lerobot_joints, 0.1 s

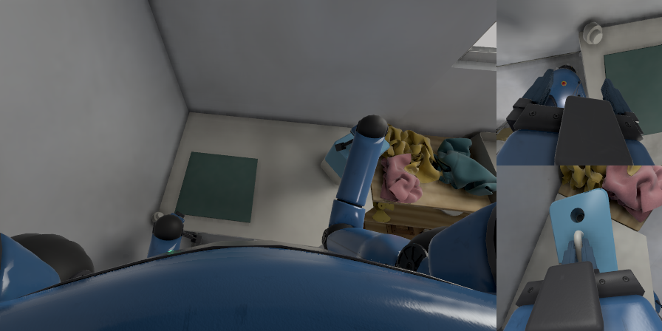R joints 20 9 106 -14 -87 40, 532 -435 220, 36 -38 -85, -86 -49 -14, 13. L joints -3 -37 127 -18 -82 66, 244 275 103, 16 30 -94, 88 -47 0, 94. Torso joints 779. Camera 94 -2 904, 45 -1 -89, -2 -100 0
{"right_j1.pos": 19.8, "right_j2.pos": 8.8, "right_j3.pos": 106.3, "right_j4.pos": -13.8, "right_j5.pos": -86.6, "right_j6.pos": 39.7, "right_grip.pos": 14, "left_j1.pos": -3.2, "left_j2.pos": -37.1, "left_j3.pos": 126.8, "left_j4.pos": -18.1, "left_j5.pos": -81.7, "left_j6.pos": 66.5, "left_grip.pos": 100, "t1.pos": 778.9}

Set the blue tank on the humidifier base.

{"right_j1.pos": 19.6, "right_j2.pos": 8.5, "right_j3.pos": 106.2, "right_j4.pos": -14.3, "right_j5.pos": -86.2, "right_j6.pos": 39.8, "right_grip.pos": 37, "left_j1.pos": -3.3, "left_j2.pos": -37.0, "left_j3.pos": 126.8, "left_j4.pos": -18.1, "left_j5.pos": -81.7, "left_j6.pos": 66.5, "left_grip.pos": 100, "t1.pos": 778.9}
